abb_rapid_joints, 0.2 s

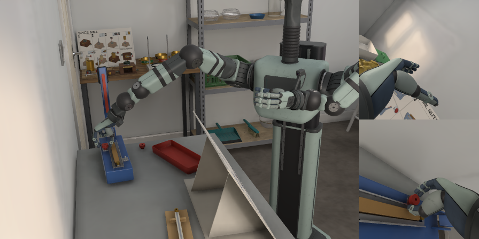R joints 121 11 -35 72 1 -23 44, 569 -545 80, 0 0 -100, 40 -92 0, 32, tips 13 16 104, 20 61 105, 5 61 105, -8 33 53. L joints 143 34 20 137 -60 50 0, 485 49 356, 37 -91 17, -92 -39 -10, 81, tips 13 10 103, 18 -89 104, 3 -89 105, -11 -90 102. Torso joints 665. Base. Camera 1606 509 755, -77 -52 -37, -54 84 -4
T_ROB_R: MoveAbsJ [120.8,10.7,-35.2,72.2,0.6,-23.1,44.4], vmax, fine, tool0;
T_ROB_R: g_MoveTo 32.5;
T_ROB_R: Set_thumb [12.7,16.2,103.9];
T_ROB_R: Set_index [19.7,61.1,105.1];
T_ROB_R: Set_middle [5.3,61.4,104.9];
T_ROB_R: Set_ring [-8.2,33.4,53.2];
T_ROB_L: MoveAbsJ [143.0,33.6,19.6,137.3,-59.5,50.3,0.3], vmax, fine, tool0;
T_ROB_L: g_MoveTo 80.6;
T_ROB_L: Set_thumb [12.6,10.3,103.3];
T_ROB_L: Set_index [17.8,-89.0,104.3];
T_ROB_L: Set_middle [3.3,-89.5,105.3];
T_ROB_L: Set_ring [-10.6,-90.1,102.1];
Set_torso [664.8];
Set_base [0.0,0.0,0.0];

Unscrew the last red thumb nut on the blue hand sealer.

T_ROB_R: MoveAbsJ [116.5,9.6,-32.7,64.3,10.5,-36.2,56.5], vmax, fine, tool0;
T_ROB_R: g_MoveTo 32.0;
T_ROB_R: Set_thumb [13.0,17.0,103.9];
T_ROB_R: Set_index [19.7,61.3,105.0];
T_ROB_R: Set_middle [5.3,61.6,104.9];
T_ROB_R: Set_ring [-8.2,33.4,54.5];
